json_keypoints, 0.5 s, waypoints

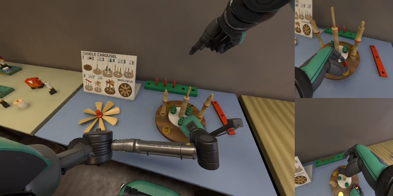R 502 -43 394, 32 47 -83, 81 -59 -2, 22, tips 15 21 124, 15 72 126, 6 44 75, -10 41 66, -22 39 60. L 413 -128 96, 38 -47 -80, -78 -63 0, 3, tips 15 -34 124, 16 -58 125, 7 -45 63, -10 -43 56, -22 -42 51. Base. Head 15 41. Camera 126 21 539, 66 19 -72, 25 -97 -3
{"right": {"points": [463.6, -98.7, 493.6, 484.5, -30.4, 394.9, 518.8, -55.2, 394.1], "thumb": [15.4, 20.7, 124.5], "index": [15.1, 72.4, 125.7], "middle": [6.3, 43.6, 74.5], "ring": [-9.8, 40.7, 66.4], "little": [-21.7, 38.8, 59.5]}, "left": {"points": [367.7, -71.8, 192.3, 404.1, -134.8, 96.2, 421.7, -120.5, 96.1], "thumb": [15.3, -33.7, 124.1], "index": [15.8, -57.8, 125.2], "middle": [6.8, -44.8, 62.5], "ring": [-10.0, -43.4, 56.2], "little": [-21.8, -41.6, 51.0]}, "base": [0.0, 0.0, 0.000], "head": [0.255, 0.710]}

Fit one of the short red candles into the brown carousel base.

{"right": {"points": [463.8, -98.1, 493.0, 484.6, -29.8, 394.3, 519.1, -54.7, 393.5], "thumb": [15.6, 21.2, 124.5], "index": [14.9, 72.4, 125.7], "middle": [6.3, 43.3, 74.7], "ring": [-9.9, 40.7, 66.2], "little": [-21.5, 38.8, 59.6]}, "left": {"points": [367.9, -71.6, 191.1, 402.8, -135.7, 94.9, 423.2, -119.1, 94.8], "thumb": [15.4, -30.7, 124.4], "index": [15.7, -60.3, 125.6], "middle": [6.8, -44.8, 62.4], "ring": [-10.1, -43.6, 56.1], "little": [-21.3, -41.1, 51.6]}, "base": [0.0, 0.1, 0.001]}
